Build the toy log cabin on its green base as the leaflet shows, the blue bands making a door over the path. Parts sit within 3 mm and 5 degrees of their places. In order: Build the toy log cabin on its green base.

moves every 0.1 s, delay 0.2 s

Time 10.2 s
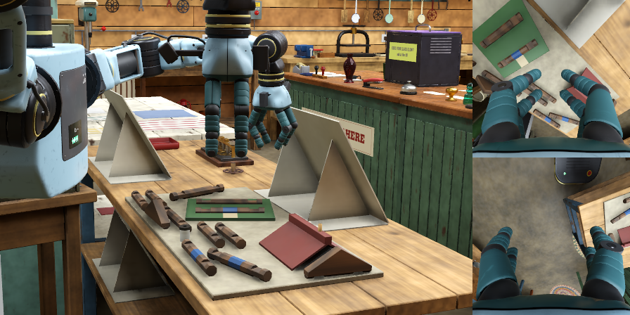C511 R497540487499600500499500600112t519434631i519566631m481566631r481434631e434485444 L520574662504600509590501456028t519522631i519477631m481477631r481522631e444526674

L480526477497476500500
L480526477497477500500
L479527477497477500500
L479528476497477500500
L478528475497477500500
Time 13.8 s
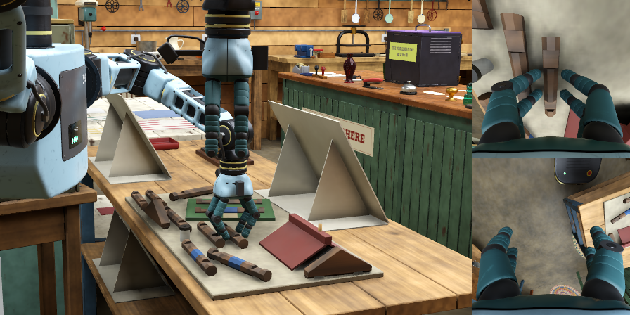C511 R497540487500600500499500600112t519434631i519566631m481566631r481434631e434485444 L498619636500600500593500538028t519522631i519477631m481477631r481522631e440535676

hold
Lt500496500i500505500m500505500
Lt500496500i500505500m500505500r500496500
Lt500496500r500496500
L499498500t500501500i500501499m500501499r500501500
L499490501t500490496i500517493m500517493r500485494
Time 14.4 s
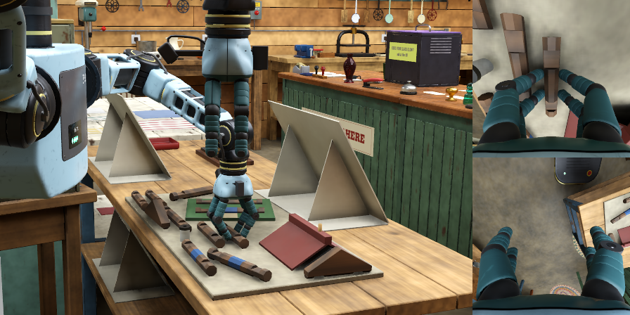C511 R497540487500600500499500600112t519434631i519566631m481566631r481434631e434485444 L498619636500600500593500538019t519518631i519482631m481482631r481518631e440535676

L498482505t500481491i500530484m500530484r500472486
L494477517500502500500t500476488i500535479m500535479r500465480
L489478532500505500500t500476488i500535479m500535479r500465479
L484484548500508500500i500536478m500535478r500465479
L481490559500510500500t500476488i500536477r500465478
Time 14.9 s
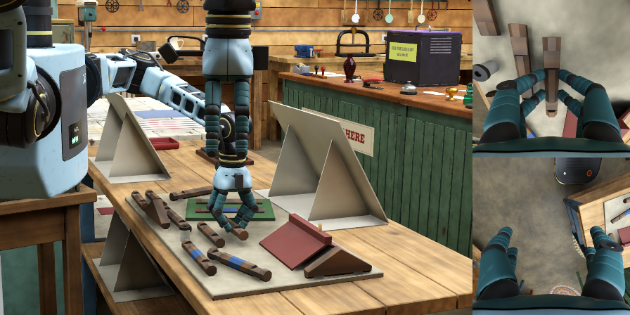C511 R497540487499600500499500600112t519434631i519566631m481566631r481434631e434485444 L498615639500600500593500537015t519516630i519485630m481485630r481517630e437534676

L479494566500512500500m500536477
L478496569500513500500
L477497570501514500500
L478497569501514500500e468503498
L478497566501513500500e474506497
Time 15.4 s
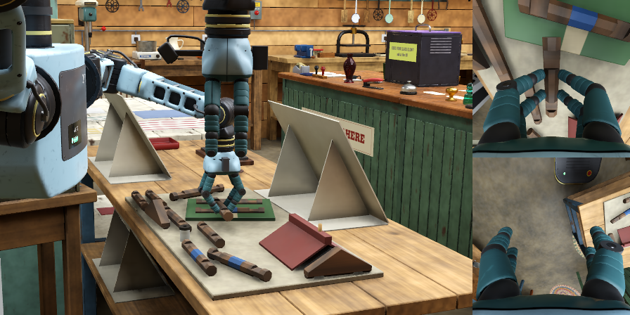C511 R497540487499600500499500600112t519434631i519566631m481566631r481434631e434485444 L491611662500600499597500523015t519516630i519485630m481485630r481516630e420535679

L480497562501511500500
L482499554501509500500
L484501545501508500500
L488506533
L492510521
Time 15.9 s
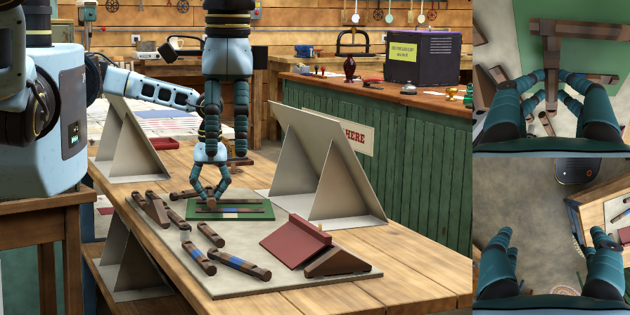C511 R497540487500600500499500600112t519434631i519566631m481566631r481434631e434485444 L484610684500600499600500508015t519516630i519485630m481485630r481516630e410536678

L496510511
L498506505501501500500
L499502501
hold
L499499499
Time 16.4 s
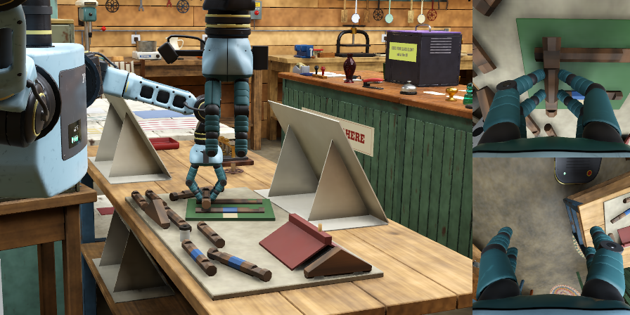C511 R497540487500600500499500600112t519434631i519566631m481566631r481434631e434485444 L481613693500600500600500504015t519516630i519485630m481485630r481516630e409536678

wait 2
L499501499
L499503499
L499506499
L500507499
L500507499
L499507499
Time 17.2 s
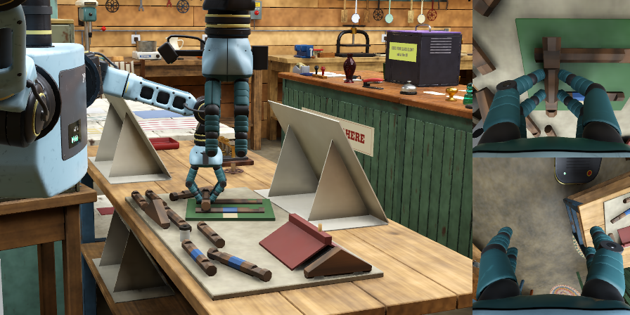C511 R497540487500600500499500600112t519434631i519566631m481566631r481434631e434485444 L481615693500600500600500503015t519516630i519485630m481485630r481516630e410536678

hold
hold
hold
hold
Lt500487495i500520491m500520491r500480491
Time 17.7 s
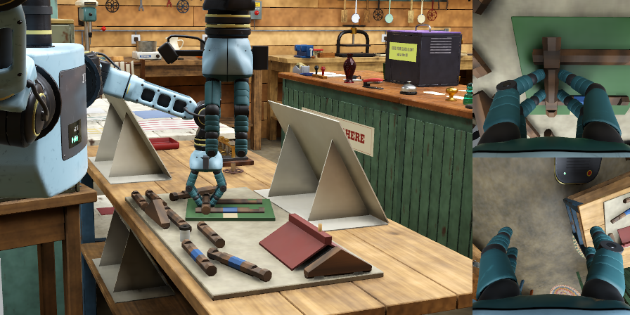C511 R497540487500600500499500600112t519434631i519566631m481566631r481434631e434485444 L481617693500600500600500503015t519516630i519485630m481485630r481516630e410536678

L499498499t500501500i500501500m500499500r500499500
Lt500502500i500498500m500498500r500502500
L499497499t500504500i500496500m500496500r500504500
L499490500t500506500i500493500m500493500r500506500
L496482501t500507501i500493500m500493500r500507500
L485476503500496500500t500504501i500495500m500495500r500504501
L471474507499492500500
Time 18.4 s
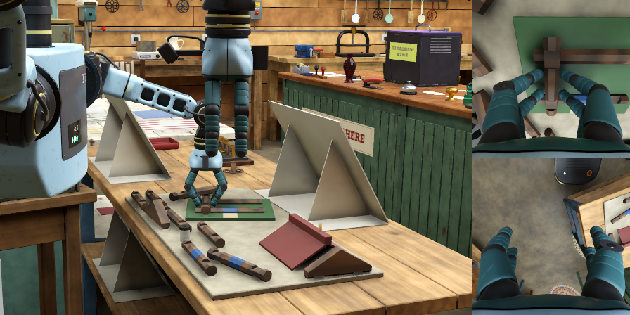C511 R497540487499600500499500600112t519434631i519566631m481566631r481434631e434485444 L481616693500600500600500503027t519522630i519479631m481479631r481521630e410536678

L456477511500486500500e458505489
L446482514500481500500e452505485
L443487515500479500500e452506482
L445490514500479501500e456503481
L452492512500483501500e465501483
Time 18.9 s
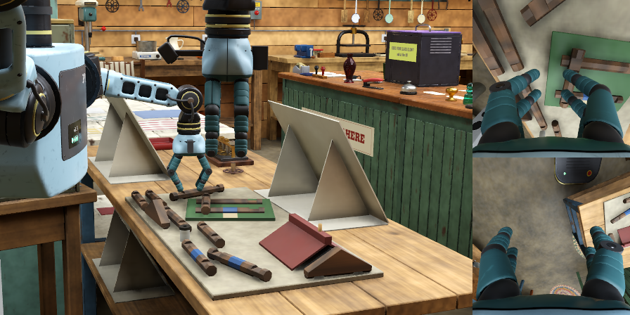C511 R497540487499600500499500600112t519434631i519566631m481566631r481434631e434485444 L468607697501600500598499518033t519525631i519475631m481475631r481525631e398537675

L460493509500487501500e472500485
L473495506500492501500
hold
L493499501
L498499500500499500500
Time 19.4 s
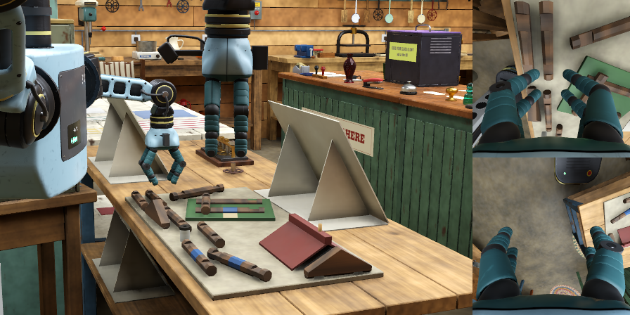C511 R497540487499600500499500600112t519434631i519566631m481566631r481434631e434485444 L452605701500600500593500537033t519525631i519475631m481475631r481524631e384538669

hold
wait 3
L499502499t500498499i500504499m500503499r500495499
L499504499t500492498i500512497m500511497r500488496
L499505500t500497499i500505499m500505499r500494498
L499505500t500492498i500512497m500512497r500488496
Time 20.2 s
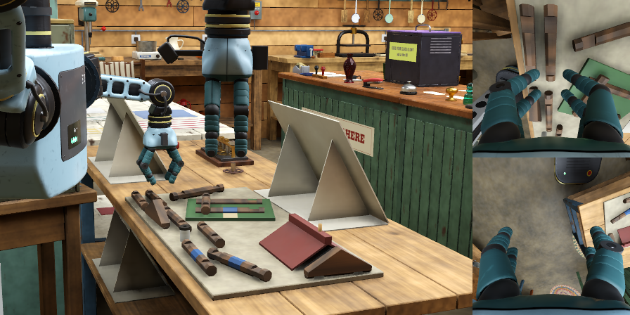C511 R497540487500600500499500600112t519434631i519566631m481566631r481434631e434485444 L451605701500600500593500538032t519524631i519476631m481476631r481524631e383537668

L499506499t500503502i500495502m500496502r500506502
L499507499
L499514499t500505502
L499521500t500502500m500496501
L499527500e506505503
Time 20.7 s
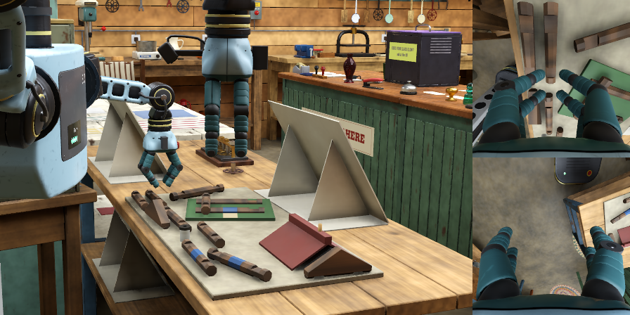C511 R497540487500600500499500600112t519434631i519566631m481566631r481434631e434485444 L451607701500600500593500538023t519521631i519481630m481481630r481518630e384538668

L499528500e506505503
L500525499e505507502
L499520499e504503502
L499512499e502501501
Le502501501
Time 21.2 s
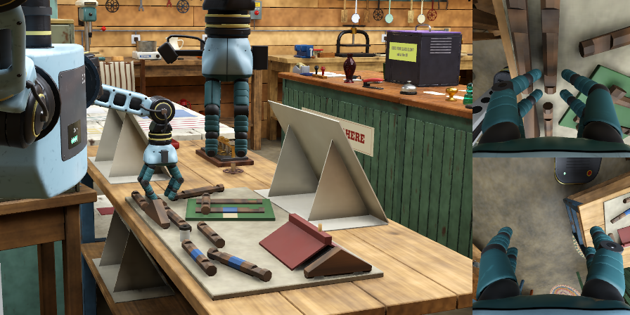C511 R497540487500600500499500600112t519434631i519566631m481566631r481434631e434485444 L451617702500600500593500538029t519523631i519478631m481478631r481522631e386539669

hold
hold
hold
L499500499t500495500i500505500m500505500r500495500
hold
L499501499i500505500m500505500
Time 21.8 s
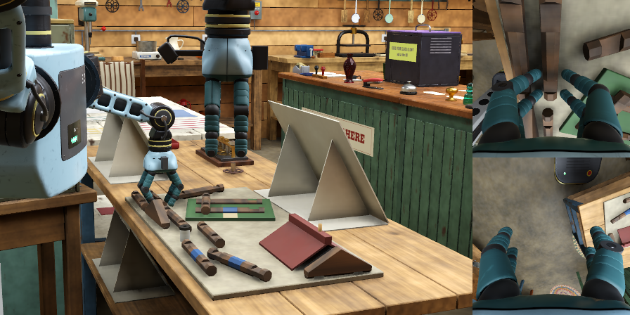C511 R497540487500600500499500600112t519434631i519566631m481566631r481434631e434485444 L451620702500600500593500538029t519523631i519478631m481478631r481523631e386539670

L500500500t500495500i500505500m500505500r500495500
Lt500495498i500509497m500509497r500492497
Lt500485493i500525488m500524489r500476489
Lt500477487i500537477m500536478r500465478
L499498499t500479489i500534480m500533480r500467481
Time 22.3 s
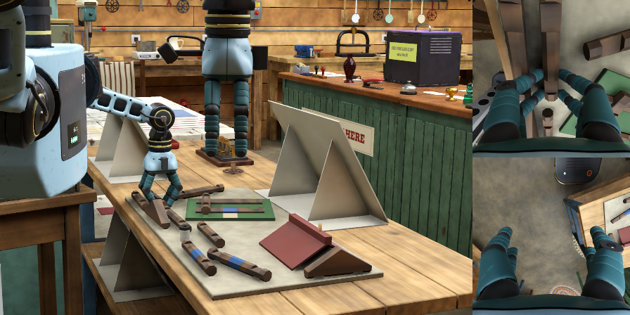C511 R497540487500600500499500600112t519434631i519566631m481566631r481434631e434485444 L451620702500600500593500538019t519517631i519482632m481483631r481518631e386539670

L499490499t500479490i500534480m500533480
L501480498t500478489i500536477m500536477r500466479
L510471496500501500500t500477488i500537476m500537476r500465478
L522467493500503500500
L538473488500506500500e524500512
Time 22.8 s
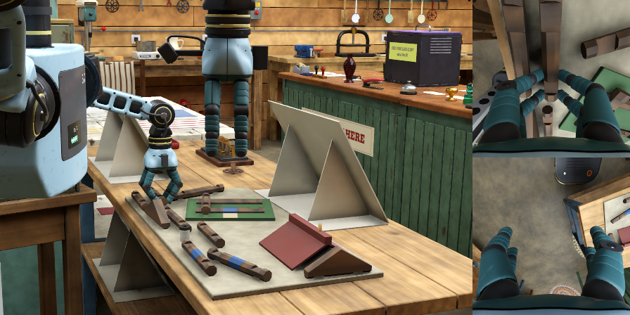C511 R497540487500600500499500600112t519434631i519566631m481566631r481434631e434485444 L451618702500600500593500538015t519515629i519484631m481484631r481516630e386539669

L552482484500509500500
L561490481500510500500
L566494480500511500500
L567496479500512500500
L567496478500512500500
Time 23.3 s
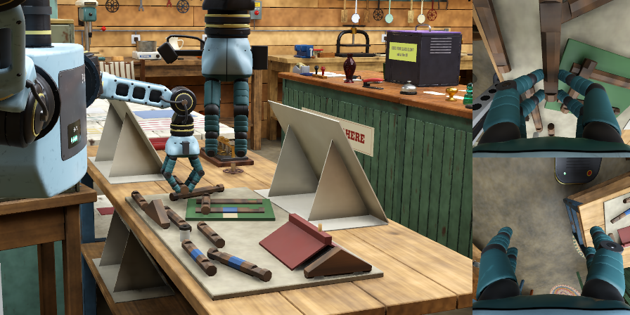C511 R497540487500600500499500600112t519434631i519566631m481566631r481434631e434485444 L468609697500600500596500529015t519515629i519484631m481484631r481516630e395538674

L566496478500513499500
L566496479500512499500
L563497480500511499500
L558498481500510499500
L548504484500508499500
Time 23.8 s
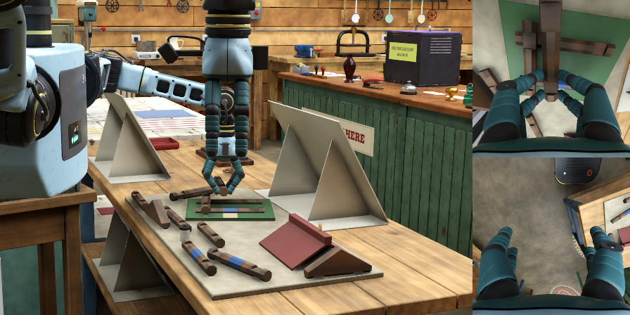C511 R497540487500600500499500600112t519434631i519566631m481566631r481434631e434485444 L494608689499600499599501513015t519515629i519484631m481484631r481516630e418535679

L538511487501506499500
L524517492501504499500
L513519495
L504514498
hold
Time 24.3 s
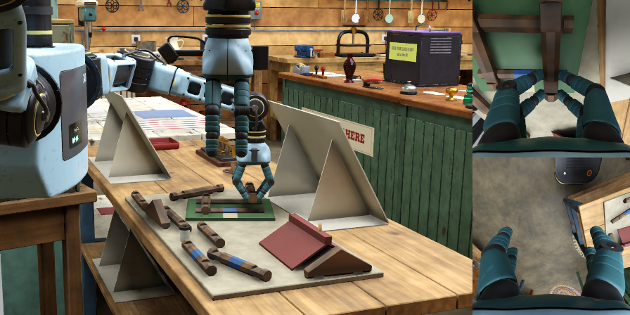C511 R497540487500600500499500600112t519434631i519566631m481566631r481434631e434485444 L510610684499600499600501504015t519515629i519484631m481484631r481516630e437534676

hold
hold
hold
L499501500500500501500
L499503500500501502500
L499506500
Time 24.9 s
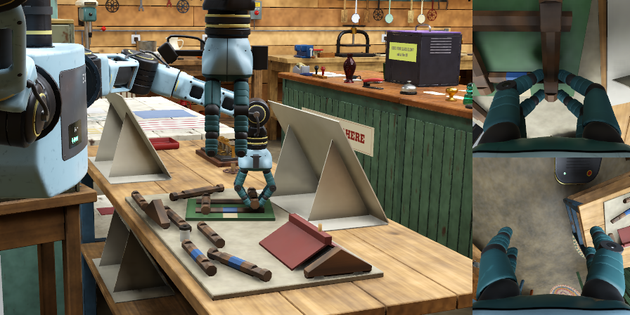C511 R497540487500600500499500600112t519434631i519566631m481566631r481434631e434485444 L512614684500600500600500503015t519515629i519484631m481484631r481516630e439534676

L499508500t500478489i500538475m500537475e507499498
L499509500e507498499
L499507500500500500500e506499498
L499505499
L499502499
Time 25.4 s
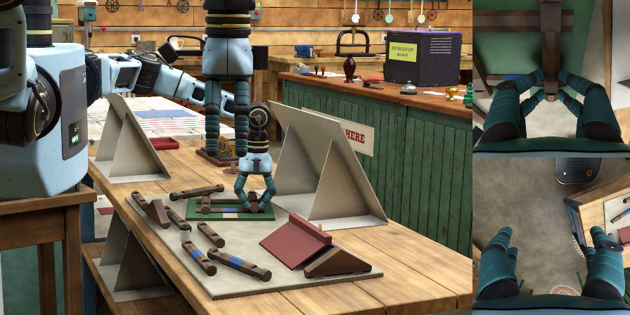C511 R497540487500600500499500600112t519434631i519566631m481566631r481434631e434485444 L512617684498600500600502502015t519515629i519484631m481484630r481516630e441534675

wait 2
Lt500483492i500530483m500530483r500471485
L499499499t500494498i500511496m500511496r500490496
Lt500501500i500499500m500499500r500501500
L499498499t500503500i500497500m500497500r500503500
L499491498t500505500i500495500m500495500r500505500
L499483495t500507501i500493500m500493500r500506500
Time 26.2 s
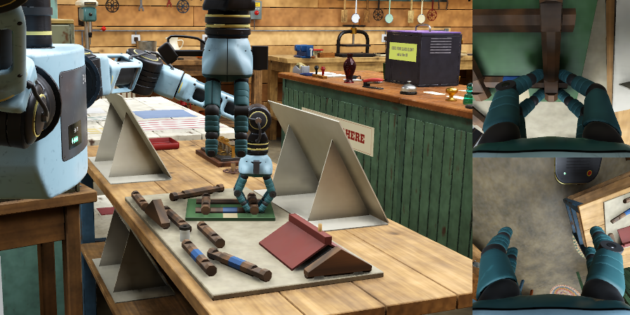C511 R497540487500600500499500600112t519434631i519566631m481566631r481434631e434485444 L511618684498600499600502503019t519517630i519482631m481483631r481518630e442534675

L498476484500498500500r500506500
L496476471500495500500r500504501
L494481454500492500500
L493487442500489500500
L492492434500487500500
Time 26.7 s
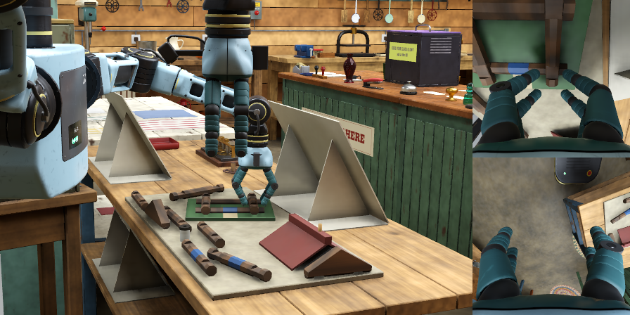C511 R497540487499600500499500600112t519434631i519566631m481566631r481434631e434485444 L511611679498600500600502505033t519524631i519475631m481476631r481524631e439533676

L492494430499486500500
L491495428499485500500
L491495428499485500500
L491495428499484500500e519496495
L491496428500484500500e523495491
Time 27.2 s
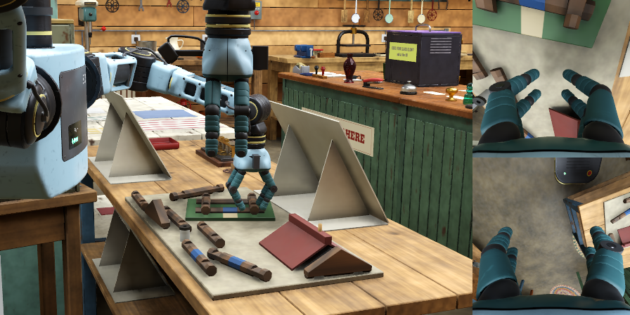C511 R497540487499600500499500600112t519434631i519566631m481566631r481434631e434485444 L509608654499600500597501523033t519524631i519475631m481475631r481525631e438533676

L491496427500483500500e529494488
L491496427500483500500e533494486
L491495428499484500500e537495482
L491495429499485499500e539495478
L491495430499485499500
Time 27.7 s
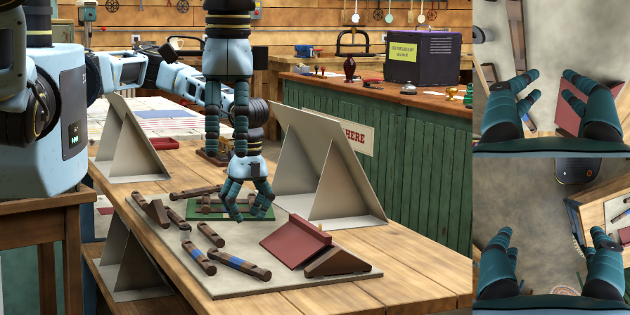C511 R497540487499600500499500600112t519434631i519566631m481566631r481434631e434485444 L506607626499600500590500543033t519524631i519475631m481475631r481525631e447531673

L491496432499486499500
L492496437499487500500
L493497444499490500500
L494497453500492500500
L495497462500494500500
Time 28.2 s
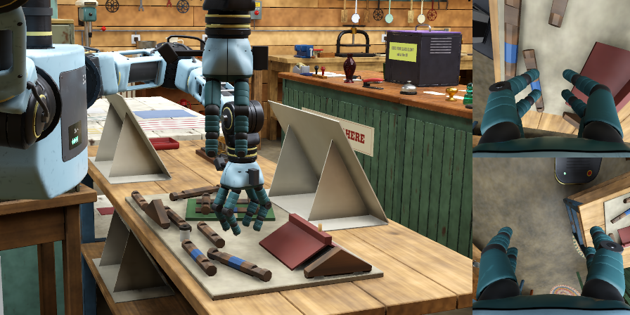C511 R497540487500600500499500600112t519434631i519566631m481566631r481434631e434485444 L503605600500600500580500560033t519524631i519475631m481475631r481525631e462530664

L496498475
L497499486499498500500
hold
hold
hold
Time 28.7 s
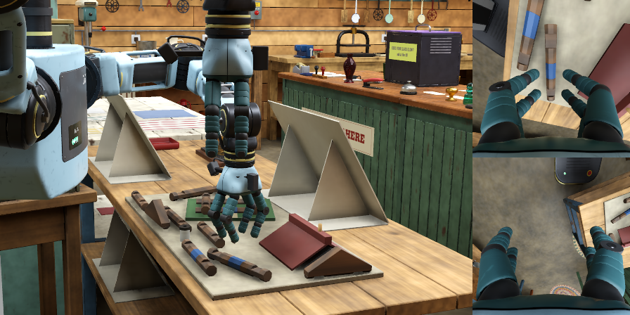C511 R497540487500600500499500600112t519434631i519566631m481566631r481434631e434485444 L502605588500600501576500565033t519524631i519475631m481475631r481525631e471530655

hold
hold
hold
L499500501
L499500502
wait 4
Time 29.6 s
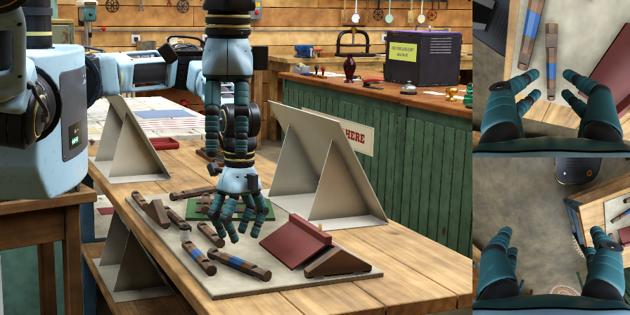C511 R497540487500600500499500600112t519434631i519566631m481566631r481434631e434485444 L502605588500600500576500565033t519524631i519475631m481475631r481525631e471530656

L499510500
L499521501e503506497
L499531501e506510494
L499535501
L499533500
L498527500
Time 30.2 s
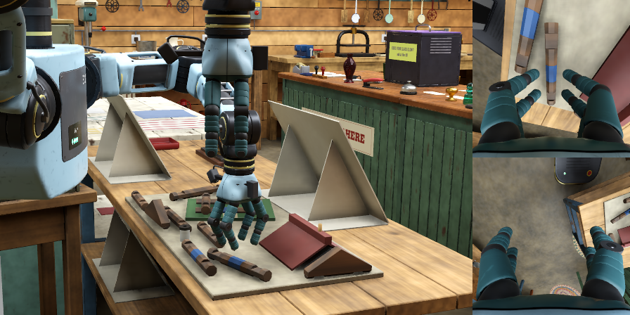C511 R497540487500600500499500600112t519434631i519566631m481566631r481434631e434485444 L502610588500600500576500565033t519524631i519475631m481475631r481525631e472531655

L499517500
L499509501
hold
hold
hold
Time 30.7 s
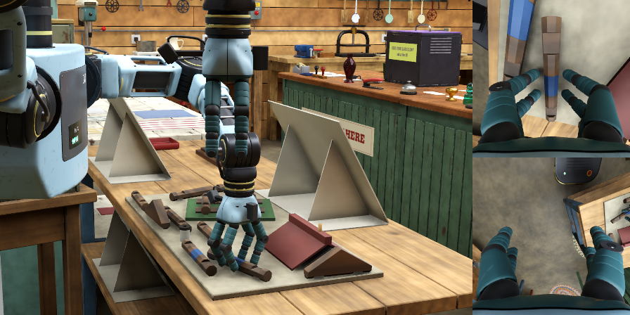C511 R497540487500600500499500600112t519434631i519566631m481566631r481434631e434485444 L502619588500600500576500565033t519524631i519475631m481475631r481525631e473535653

hold
L499500500t500490500i500511500m500510500r500489500
Lt500494498i500510497m500510497r500489497
Lt500497500i500503500m500503500r500496500
L499500500t500496500i500504500m500504500r500496500
Lt500491498i500514496m500514496r500485495
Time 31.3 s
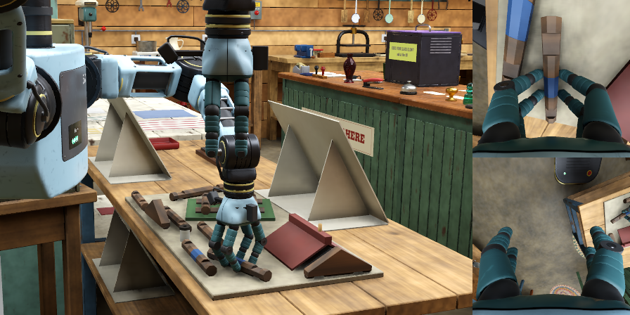C511 R497540487500600500499500600112t519434631i519566631m481566631r481434631e434485444 L502620589500600500576500565021t519518631i519481631m481481631r481519631e473535653

L499498500t500481492i500529486m500529486r500470485
L499490502t500474486i500539475m500539475r500461474
L499481506500499500500t500476487i500537476m500537476r500463475
L498476519500496500500t500477488i500536477m500536477r500464477
L497478535500492500500i500536476
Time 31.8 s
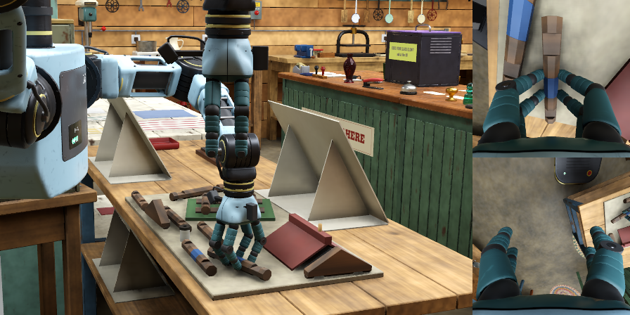C511 R497540487499600500499500600112t519434631i519566631m481566631r481434631e434485444 L502619589500600500576500565015t519515630i519484630m481484630r481515630e473535653

L496483552500488500500t500477488i500537476m500537476r500463476
L495489564500485500500
L495493570500482500500
L495495573501480500500e447499534
L494496574501478501500e447500529
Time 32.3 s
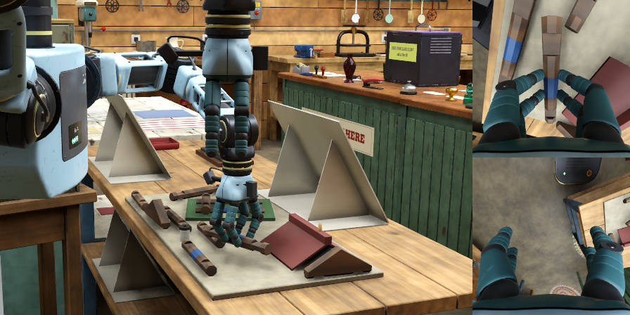C511 R497540487499600500499500600112t519434631i519566631m481566631r481434631e434485444 L501612605501600499567500574015t519515629i519484630m481484630r481515630e462532664

L494496574501478501500e448501524
L494497574501477500500e450502519
L495497574501477500500
L495496574501477500500
L495496574501477500500
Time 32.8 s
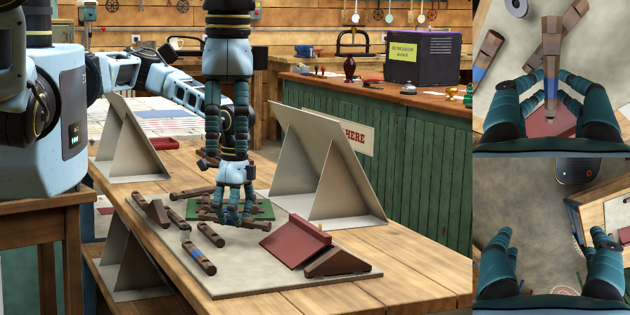C511 R497540487499600500499500600112t519434631i519566631m481566631r481434631e434485444 L499610633500600499543500590015t519515629i519484630m481484630r481515630e441533675

L494496574501478500500
L495496574501479500500
L495496571501480500500
L495496566501482500500
L495497558501485500500
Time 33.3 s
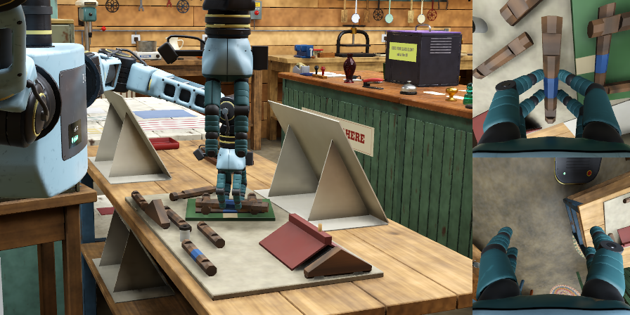C511 R497540487500600500499500600112t519434631i519566631m481566631r481434631e434485444 L498609661500600500515500599015t519515629i519484630m481484630r481515630e426534678

L496499549501488500500
L497505536501492500500
L498510523501495500500
L498510512
hold
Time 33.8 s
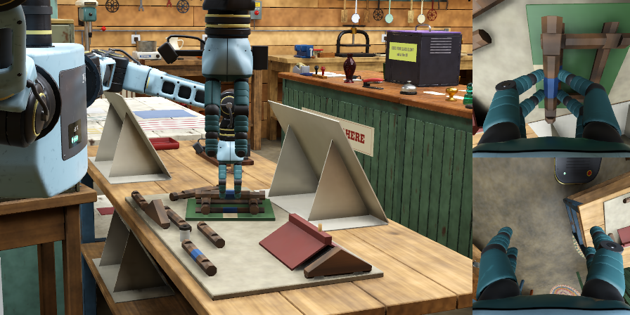C511 R497540487500600500499500600112t519434631i519566631m481566631r481434631e434485444 L496609682500600500498500600015t519515629i519484630m481484630r481515630e422534679

L499502501
Li500537475m500538475
hold
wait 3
L499499498
hold
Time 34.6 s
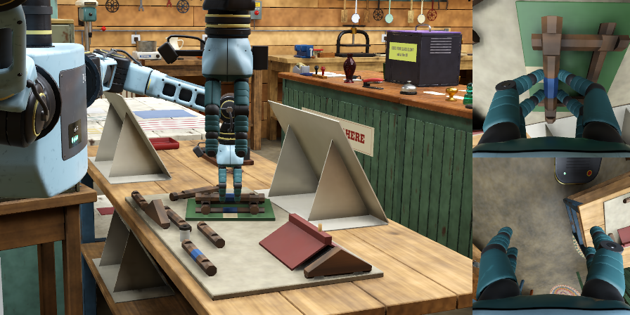C511 R497540487500600500499500600112t519434631i519566631m481566631r481434631e434485444 L496611684500600500496500600015t519515629i519484630m481484630r481515630e423534679

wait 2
L499500499498499500500
L499502500497499499500
L499505500497499499500
L499507500
L499508499
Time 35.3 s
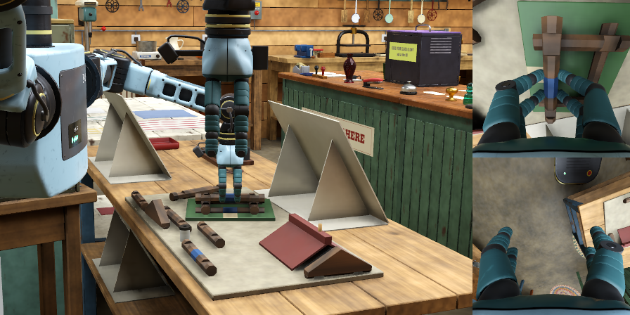C511 R497540487500600500499500600112t519434631i519566631m481566631r481434631e434485444 L496612683500600499496501600015t519515629i519484630m481484630r481515630e423534679

L499507499
hold
hold
hold
hold
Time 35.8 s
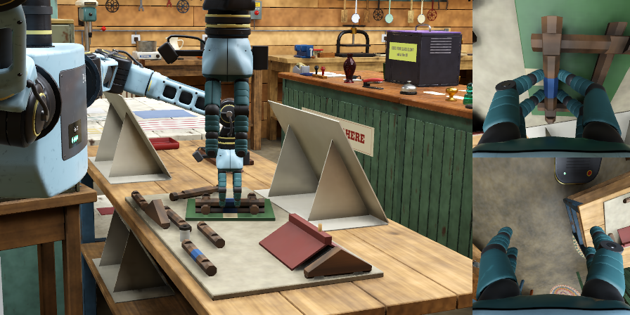C511 R497540487500600500499500600112t519434631i519566631m481566631r481434631e434485444 L496614683501600497495503600015t519515629i519484630m481484630r481515630e423535679

Lt500483492i500530483m500530483r500471484
Lt500494498i500511496m500511496r500489496
Lt500501500i500499500m500499500r500501500
L499497499t500503500i500497500m500497500r500503500
L499489500t500505500i500495500m500495500r500505500
L497481504t500507501i500493500m500494500r500508500
L492476515500496500500
L485477529500491500500r500504500e484503499
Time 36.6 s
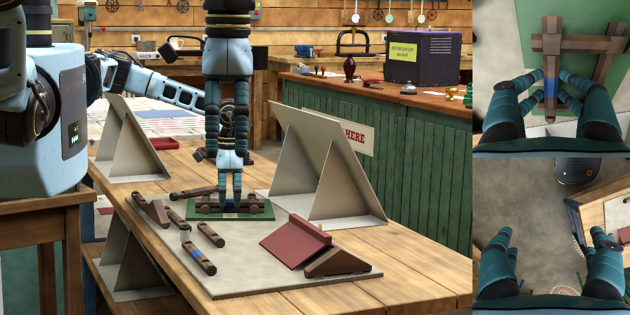C511 R497540487499600500499500600112t519434631i519566631m481566631r481434631e434485444 L496614683501600497495503600022t519519630i519481630m481480631r481519631e423534679

L478483543500484501500e483504499
L473489553501480501500e484505499
L471494557501477501500
L471496558502475501500
L471496558502475501500
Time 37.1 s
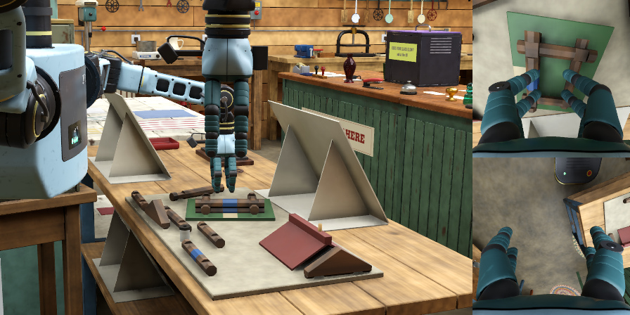C511 R497540487500600500499500600112t519434631i519566631m481566631r481434631e434485444 L491607695501600497482503598033t519524631i519475631m481476631r481525631e417535679

L471496557502475501500
L472496555502477501500
L474496551502479501500
L477497545502482501500
L481497537502486500500
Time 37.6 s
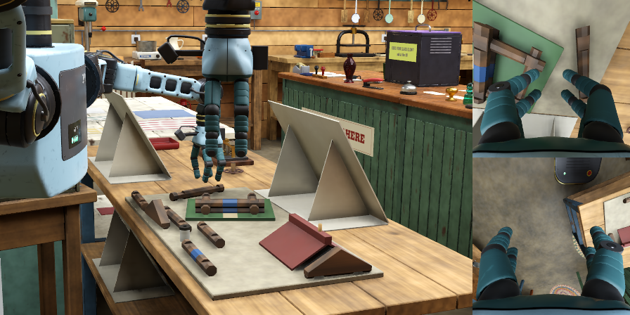C511 R497540487500600500499500600112t519434631i519566631m481566631r481434631e434485444 L480605717500600498452502587034t519525631i519475631m481475631r481525631e416535679

L487498524
L493498513
L497498505501498500500
hold
hold
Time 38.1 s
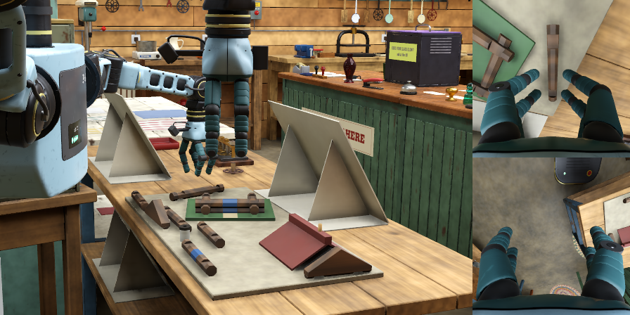C511 R497540487500600500499500600112t519434631i519566631m481566631r481434631e434485444 L473605730500600499437501578034t519525631i519475631m481475631r481525631e419535679

L499499499
L499501499
L499510498
L499521498
L500531498
